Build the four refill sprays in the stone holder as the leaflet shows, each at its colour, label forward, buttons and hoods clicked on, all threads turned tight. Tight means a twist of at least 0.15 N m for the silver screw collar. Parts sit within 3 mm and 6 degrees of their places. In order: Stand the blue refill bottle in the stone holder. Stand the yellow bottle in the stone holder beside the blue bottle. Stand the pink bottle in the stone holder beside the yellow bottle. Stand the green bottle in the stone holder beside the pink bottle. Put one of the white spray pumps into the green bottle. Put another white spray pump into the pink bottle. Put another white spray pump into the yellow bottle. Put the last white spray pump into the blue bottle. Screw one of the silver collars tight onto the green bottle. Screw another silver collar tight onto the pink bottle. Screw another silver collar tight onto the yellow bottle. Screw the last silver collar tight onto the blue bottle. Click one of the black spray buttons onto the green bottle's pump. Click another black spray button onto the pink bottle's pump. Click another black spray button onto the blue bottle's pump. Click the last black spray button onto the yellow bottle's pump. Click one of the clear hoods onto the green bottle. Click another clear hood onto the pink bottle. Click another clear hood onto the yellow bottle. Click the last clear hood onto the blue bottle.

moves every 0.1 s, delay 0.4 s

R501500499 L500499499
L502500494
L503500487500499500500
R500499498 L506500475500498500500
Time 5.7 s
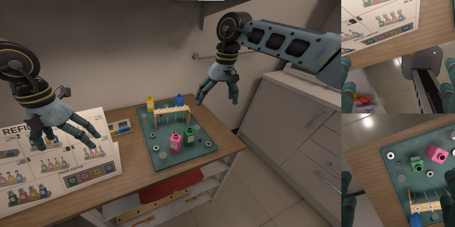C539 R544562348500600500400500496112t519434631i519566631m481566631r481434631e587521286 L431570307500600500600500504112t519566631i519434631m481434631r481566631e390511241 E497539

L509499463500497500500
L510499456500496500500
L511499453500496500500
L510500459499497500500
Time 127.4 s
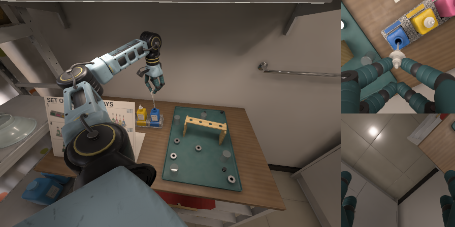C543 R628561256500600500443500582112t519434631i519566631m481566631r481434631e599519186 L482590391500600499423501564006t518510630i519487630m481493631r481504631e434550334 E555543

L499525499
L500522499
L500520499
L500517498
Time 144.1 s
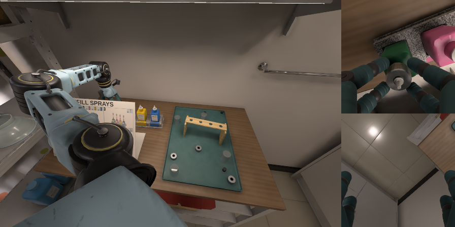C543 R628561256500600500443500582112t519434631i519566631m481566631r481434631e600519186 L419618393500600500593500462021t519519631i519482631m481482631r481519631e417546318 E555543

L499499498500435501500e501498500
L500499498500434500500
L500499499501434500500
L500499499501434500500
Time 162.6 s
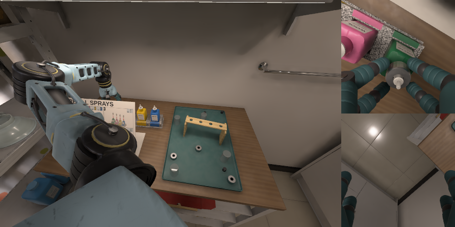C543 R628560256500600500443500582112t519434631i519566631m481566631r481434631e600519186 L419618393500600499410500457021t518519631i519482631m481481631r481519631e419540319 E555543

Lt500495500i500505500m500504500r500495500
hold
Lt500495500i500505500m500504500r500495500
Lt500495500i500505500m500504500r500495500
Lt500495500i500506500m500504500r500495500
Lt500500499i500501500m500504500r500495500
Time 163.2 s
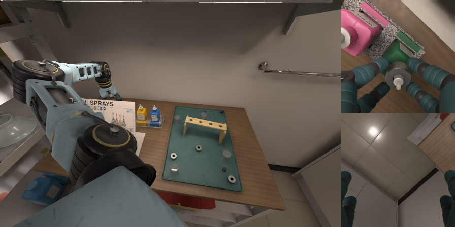C543 R628560256500600500443500582112t519434631i519566631m481566631r481434631e600519186 L420618393500600499416500446017t518517631i519483631m481483631r481517631e419540320 E555543

Lt500497499i500505498m500504499r500495498
Lt500493497i500511495m500510496r500490495
L500499499501503500500t500492497i500513494m500511495r500488494
L500500499501522500500r500489495
L500500499500543500500i500511495e498507498
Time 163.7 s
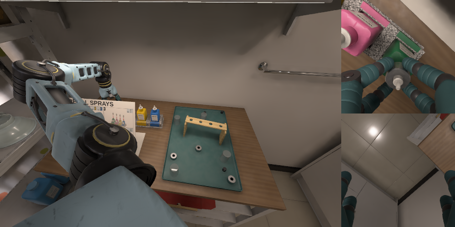C543 R628560256500600500443500582112t519434631i519566631m481566631r481434631e600519187 L420618393500600499416500446010t519513631i519487632m481486631r481513632e419540320 E555543

L500500498500558500500
L500500498500564500500t500494498i500512495m500510496r500488495
L499500499500566500500t500493497i500514494m500512495r500487494
L500500499500566500500t500492496i500515493m500513494r500485493
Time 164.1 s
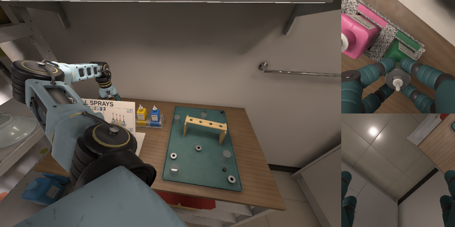C543 R628560256500600500443500582112t519434631i519566631m481566631r481434631e600519186 L420618393500600500409500458005t519510630i519489631m481488630r481511631e419540319 E555543

L500499499500566500500
L500499499500566500500e499505499
L499499499500566500500
L499499498501566500500
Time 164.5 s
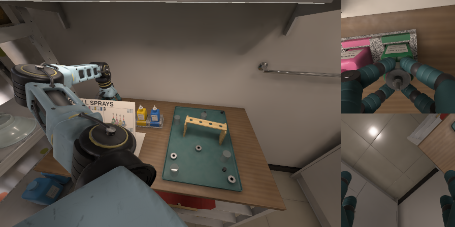C543 R628561256500600500443500582112t519434631i519566631m481566631r481434631e600519187 L420619393500600500405500532004t519510630i519489631m481489630r481511631e418542319 E555543

L500499498501566500500
L500499498501566500500e498505499
L500499499500566500500
L500500499500564500500
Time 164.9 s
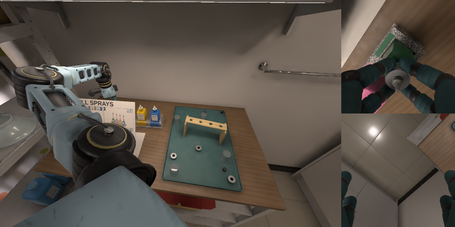C543 R628560256500600500443500582112t519434631i519566631m481566631r481434631e600519186 L419619393500600499456501590003t519509629i519489630m481489630r481511630e418543319 E555543

L500500499500554500500
L500499498500542500500
L499499498500533500500
L499499499501529500500
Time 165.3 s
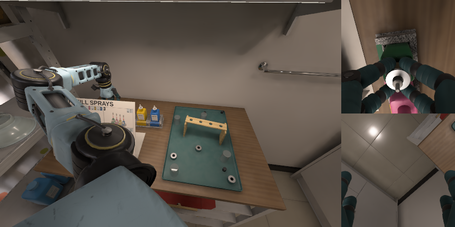C543 R628560256500600500443500582112t519434631i519566631m481566631r481434631e600519186 L420619393500600500542500591003t519509629i519490630m481489630r481511630e418544318 E555543

L499499499501528500500t499495498i500512495m500510496r500488495e499503500
L500499499501528500500t499496499i500511496m500508497r500490496
L500499499500528500500i500510496
L500499499500528500500m500508497
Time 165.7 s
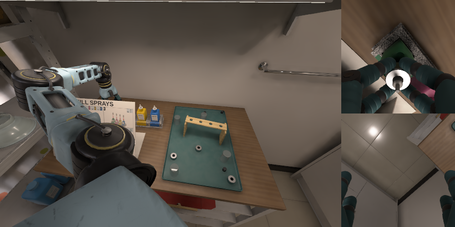C543 R628560256500600500443500582112t519434631i519566631m481566631r481434631e600519186 L420619393500600499575500566003t519509629i519490630m481489630r481511630e418544318 E555543

L500500499500527500500
L500500499500527500500
L500500498500528500500e499505499
L500499498500528500500
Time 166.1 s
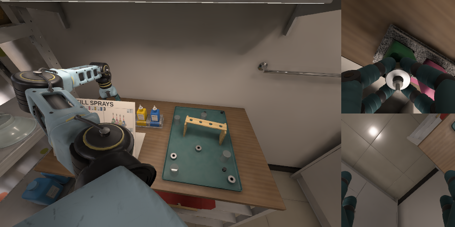C543 R628561256500600500443500582112t519434631i519566631m481566631r481434631e600519187 L419619393500600500593500537004t519510630i519489631m481489630r481511631e417545318 E555543

L499499499500528500500
L499500499500528500500
L500500499500528500500
L500500498500527500500
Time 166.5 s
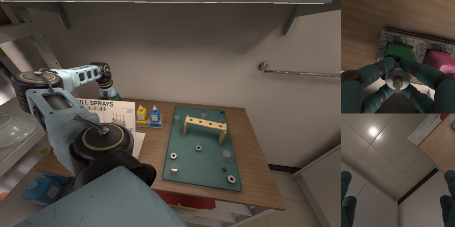C543 R628561256500600500443500582112t519434631i519566631m481566631r481434631e600519187 L420619393500600500600500505004t519509630i519489631m481489630r481511631e417546318 E555543

L500500499500527500500
L499499499500527500500
L499499499500528500500
L499500499500528500500
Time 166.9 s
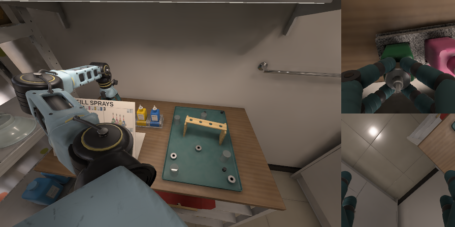C543 R628561256500600500443500582112t519434631i519566631m481566631r481434631e600519187 L420619393500600500594500467004t519509630i519489631m481489630r481511631e417546318 E555543

L500500499500528500500
L500500498500528500500e499505499
L500500499500528499500t500494498i500512495m500510496r500488495
L499500499500528499500
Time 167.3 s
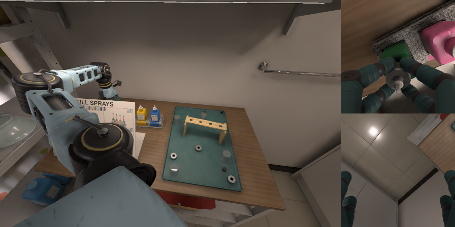C543 R628561256500600500443500582112t519434631i519566631m481566631r481434631e600519187 L419619393499600500579500438004t519509630i519489631m481489630r481511631e417546318 E555543

L499500499500528500500t499493497i500514494m500511495r500486494
L500499499500528500500t499492497i500516493m500511495r500485493
L500499499500528500500m500511495r500484493
L500499498500527500500i500516493
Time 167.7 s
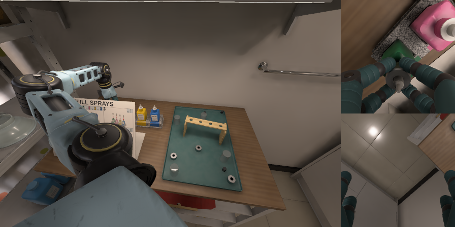C543 R628560256500600500443500582112t519434631i519566631m481566631r481434631e600519187 L419619393500600500554500416003t520508630i519489631m481491630r481511631e417547318 E555543

L500499498500519500500t498494497
hold
L500499498500500500500
hold
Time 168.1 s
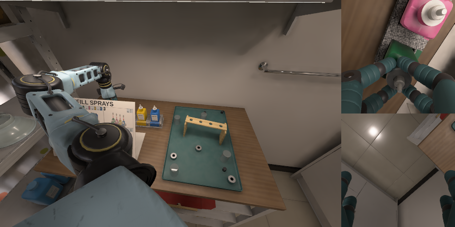C543 R628560256500600500443500582112t519434631i519566631m481566631r481434631e600519186 L419619393500600499527500404000t521506629i519490631m481493629r481511631e417547318 E555543

hold
hold
hold
Lt499496498
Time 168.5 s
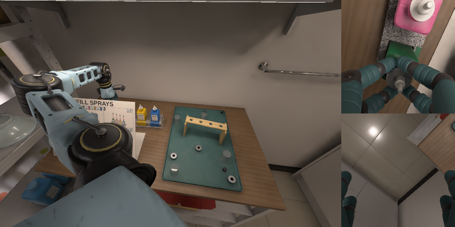C543 R628560256500600500443500582112t519434631i519566631m481566631r481434631e600519186 L419619393500600499518500402000t521505629i519489631m481495628r481510630e417547318 E555543

Lt499498499i500513494m500505497r500489495
Lt499506501i500503498m500496500r500499498
Lt498513502i500493500m500488502r500508500
Lt498515503i500491501m500486503r500510501
Lt498515502i500490500m500485503r500510501
Lt498509501i500493500m500489502
Lt498502500i500497500m500496500r500503500
Lt499499500m500500499
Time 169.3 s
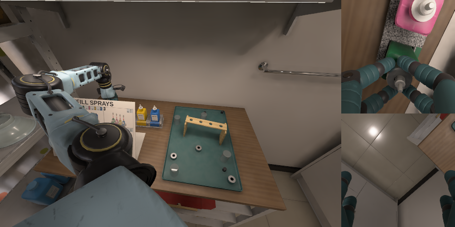C543 R628560256500600500443500582112t519434631i519566631m481566631r481434631e600519186 L419619393500600499519500402004t522508629i519488631m481492628r481512630e417547318 E555543

L500491499i500501500m500502500r500499500
L500481499
L500465498t500499500
L500451498
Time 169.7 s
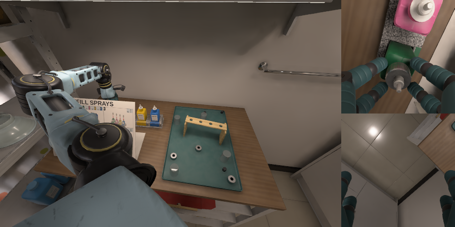C543 R628560256500600500443500582112t519434631i519566631m481566631r481434631e600519187 L419619393500600499518499402027t519522631i519479631m481478631r481521631e417547318 E555543

L505441498500496500500
L512437498500492500500e501492500
L528448497500481500500
L546464495500470500500
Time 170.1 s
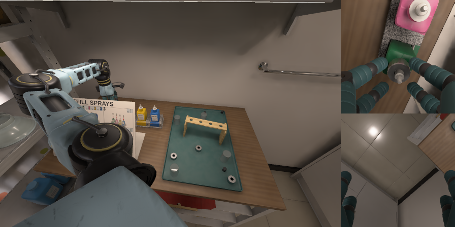C543 R628560256500600500443500582112t519434631i519566631m481566631r481434631e600519186 L419614393500600500518500402025t519520631i519479631m481480631r481520631e416546317 E555543

L560485494500461500500
L566501494500457500500
L568512494500456499500
L568517493500456499500
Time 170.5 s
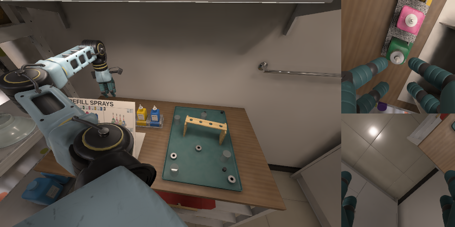C543 R628560256500600500443500582112t519434631i519566631m481566631r481434631e600519187 L425592392500600500532500405024t519520631i519480631m481480631r481520631e416542316 E555543

L567519490500455499500e514509518
L567520487500454499500
L565521481500452499500
L561521474500450499500
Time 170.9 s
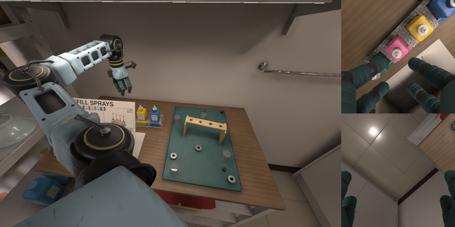C543 R628561256500600500443500582112t519434631i519566631m481566631r481434631e600519187 L447593391499600500574501432024t518520631i519480631m481480631r481520631e419542320 E555543

L556521465500449499500
L551522457500449499500
L544521450500450499500
L538521445500451499500
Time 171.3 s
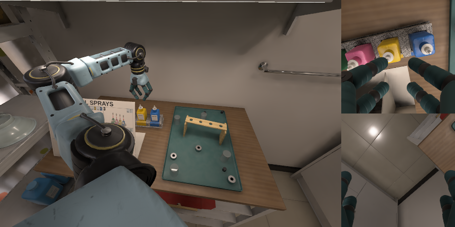C543 R628560256500600500443500582112t519434631i519566631m481566631r481434631e599519186 L468599387499600500597501474024t518520631i519480631m481480631r481520631e423544325 E555543

L532520440500453499500
L528520437499454499500e499502500
L525520435499455499500e501505502
L523520435499456499500
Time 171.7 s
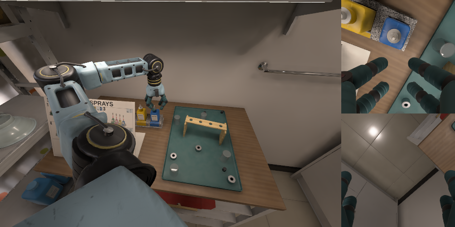C543 R628560256500600500443500582112t519434631i519566631m481566631r481434631e599519186 L486607374499600500594501534024t518520631i519480631m481480631r481520631e425545327 E555543

L522522439499458499500
L519525443499461500500
L516529452499468500500
L512531462499475500500
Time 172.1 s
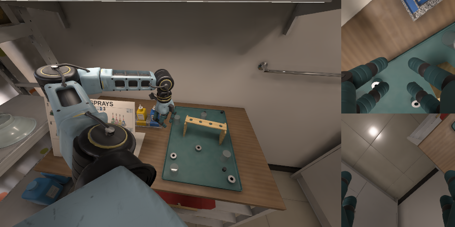C543 R628560256500600500443500582112t519434631i519566631m481566631r481434631e599519187 L496614354500600501562500579024t518520631i519480631m481480631r481520631e425545327 E555543

L508530475499483499500
L505527484500490499500
L502519492500495499500
hold
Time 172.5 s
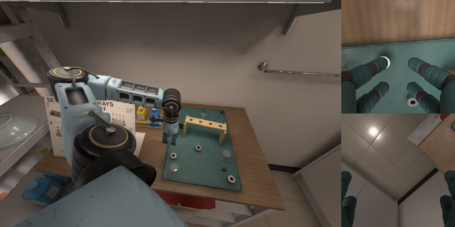C543 R628560257500600500443500582112t519434631i519566631m481566631r481434631e599519187 L504624333499600501516499599024t518520631i519480631m481480631r481520631e431549332 E555543

hold
hold
L500500499500506500500
L500501499500511500500
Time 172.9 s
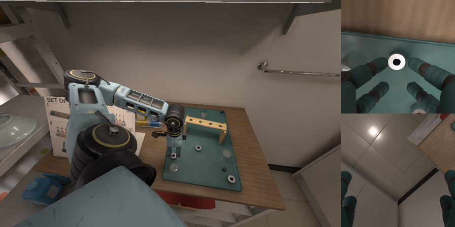C543 R628560256500600500443500582112t519434631i519566631m481566631r481434631e599519186 L506633328500600500504500600024t518520631i519480631m481480631r481520631e434552334 E555543

L500502499500517500500
L499502499500520500500
L499502499500522500500
L499502499500523500500
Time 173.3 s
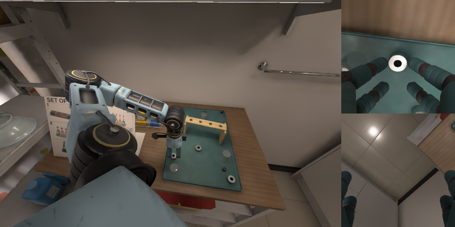C543 R628560256500600500443500582112t519434631i519566631m481566631r481434631e599519187 L506633328500600500505500600024t518520631i519480631m481480631r481520631e434552334 E555543

L500502499500524500500
L500502499500525500500
L500502499500525500500
L499502499501525500500
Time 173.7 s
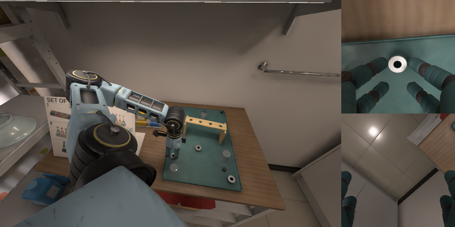C543 R628560256500600500443500582112t519434631i519566631m481566631r481434631e599519187 L506634328500600500530500595024t518520631i519480631m481480631r481520631e434552334 E555543

L499502499501524500500
L499502498500524500500
L499503498500524500500
L499503499500525500500
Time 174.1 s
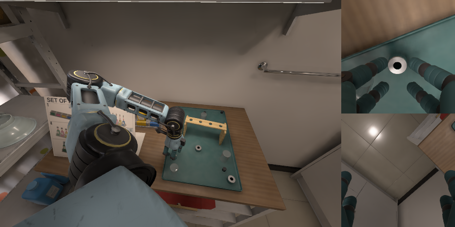C543 R628560256500600500443500582112t519434631i519566631m481566631r481434631e599519187 L506635328500600500554500584024t518520631i519480631m481480631r481520631e434552335 E555543

L499503499500525500500
L500503499500524500500
L500503499500523500500
L500502499500523500500
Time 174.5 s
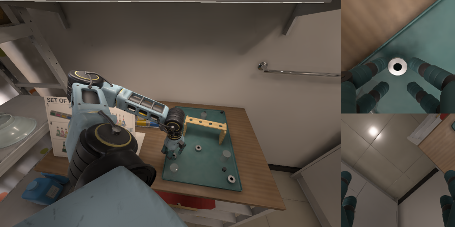C543 R628560256500600500443500582112t519434631i519566631m481566631r481434631e599519187 L506636327500600500576500565024t518520631i519480631m481480631r481520631e435553335 E555543

L499502499500523500500
L499503499500524500500
L499503499500524500500
L500504499500524500500
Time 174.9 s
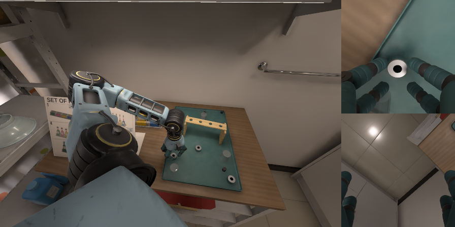C543 R628560256500600500443500582112t519434631i519566631m481566631r481434631e599519187 L506637328500600500592500540024t518520631i519480631m481480631r481520631e435553335 E555543

L500505499500524499500
L500508498500522499500
L499511498500515500500
L499513498
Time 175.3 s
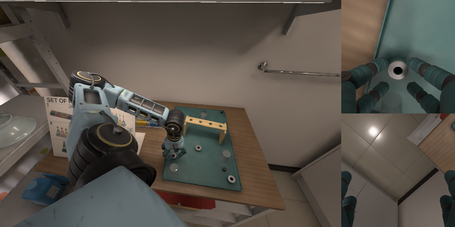C543 R628560256500600500443500582112t519434631i519566631m481566631r481434631e599519187 L505639328500600500599501512024t518520631i519480631m481480631r481520631e436553335 E555543

L499510499
hold
hold
hold
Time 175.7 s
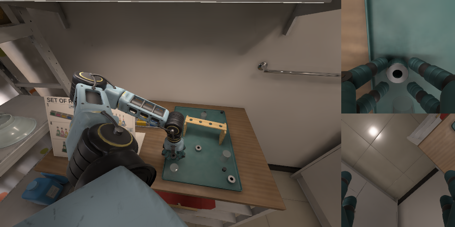C543 R628560256500600500443500582112t519434631i519566631m481566631r481434631e599519187 L505641327500600499599500487024t518520631i519480631m481480631r481520631e436554336 E555543

hold
hold
hold
L500499500
hold
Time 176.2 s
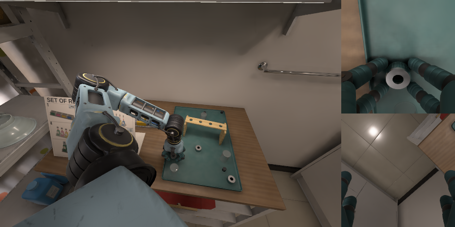C543 R628560256500600500443500582112t519434631i519566631m481566631r481434631e599519187 L505644327500600499599500485024t518520631i519480631m481480631r481520631e437555336 E555543

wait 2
Lt500495500i500505500m500506500r500495500
hold
Lt500495500r500495500
Lt500495500i500505500m500506500r500495500
Lt500495500i500505500m500506500r500495500
Lt500495500r500495500
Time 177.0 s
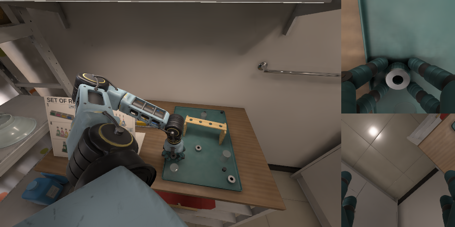C543 R628560256500600500443500582112t519434631i519566631m481566631r481434631e599519187 L505644328500600499599500485023t518519631i519480631m481481631r481519631e437555336 E555543

Lt500501500i500505500m500500499r500497500
Lt500496498i500505498m500507497r500494498
Lt500492496i500511495m500513494r500489495
Lt500488495i500515493m500518492r500484492
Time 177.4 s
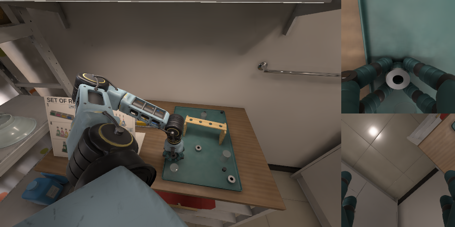C543 R628560256500600500443500582112t519434631i519566631m481566631r481434631e599519187 L505644327500600499599500485010t519513631i519486631m481487632r481513631e437555336 E555543

L500498499i500514493
L500490499m500515493
L499478499
L499461500500499500500
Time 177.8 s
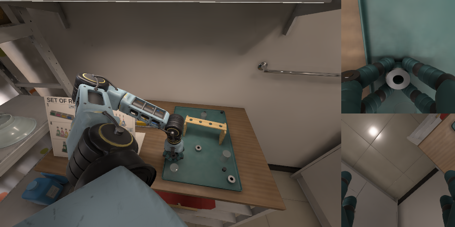C543 R628560256500600500443500582112t519434631i519566631m481566631r481434631e599519187 L505644328500600499599500485006t519511630i519489631m481489631r481511631e437555336 E555543

L498448504500496500500
L494442514500489500500e481483487
L490443526500480500500e479485484
L485451540500470500500e481489484
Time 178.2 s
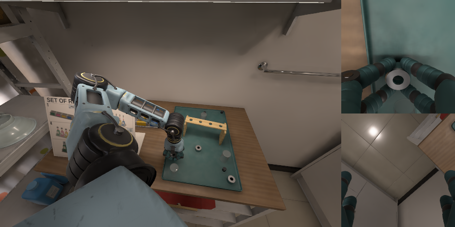C543 R628560256500600500443500582112t519434631i519566631m481566631r481434631e599519186 L505641327500600499599500485004t519510630i519489630m481490630r481510630e436554336 E555543

L482461551500462500500
L479471558500456500500
L476478562500453500500
L472481562500451500500
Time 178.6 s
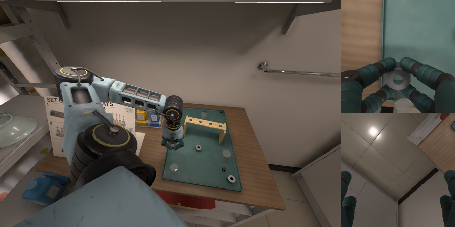C543 R628560256500600500443500582112t519434631i519566631m481566631r481434631e599519187 L504622332500600500600500496004t519510630i519489630m481490630r481510630e430548331 E555543

L468483560500449500500
L462483556501448500500
L456483551501447501500e495498495
L450483545501447501500e493499493
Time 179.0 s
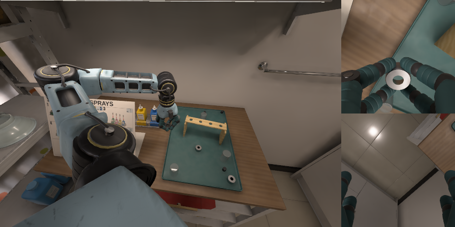C543 R628560256500600500443500582112t519434631i519566631m481566631r481434631e599519187 L497611351501600500590500543004t519510630i519489630m481490630r481510630e425545327 E555543

L445483540501447501500
L440484534501449501500
L437485529501450501500
L436488526501451501500
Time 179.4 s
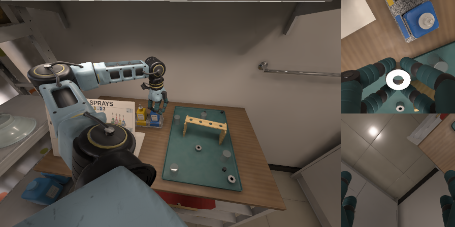C543 R628560256500600500443500582112t519434631i519566631m481566631r481434631e599519186 L485605371501600499549500587004t519510630i519489630m481490630r481510630e424544325 E555543

L438493524500453501500
L446502520500460501500
L456511515501467501500e499503500
L470518510501478501500
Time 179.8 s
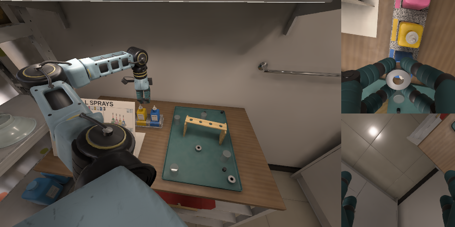C543 R628560256500600500443500582112t519434631i519566631m481566631r481434631e599519186 L463600385501600500482500598004t519510630i519489630m481490630r481510630e420542321 E555543

L482520505501487501500
L491515501
hold
L499502499
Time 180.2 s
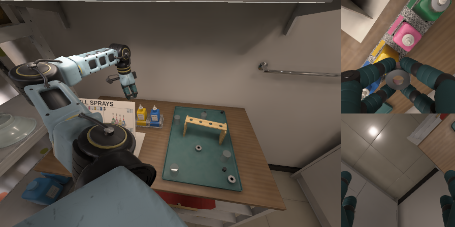C543 R628560256500600500443500582112t519434631i519566631m481566631r481434631e600519186 L447600392501600500443501582004t519510630i519489630m481490630r481510630e420541320 E555543

hold
hold
hold
L496504494
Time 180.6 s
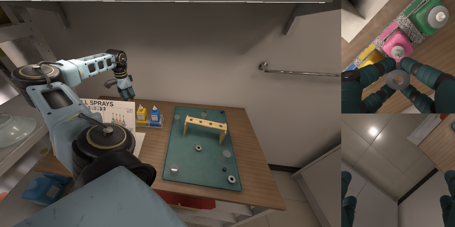C543 R628560256500600500443500582112t519434631i519566631m481566631r481434631e600519186 L443606393500600500434500575004t519510630i519489630m481490630r481510630e420542320 E555543

L492509490
L491513490
L493515492
L496517495
L498516497
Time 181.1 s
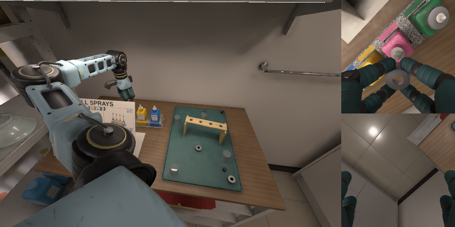C543 R628560256500600500443500582112t519434631i519566631m481566631r481434631e599519186 L441608392500600500434500575004t519510630i519489630m481490630r481510630e419542319 E555543

L500511498
hold
Lt499492497i501513494m501514494r501486494
Li501513494m501514494r501486494
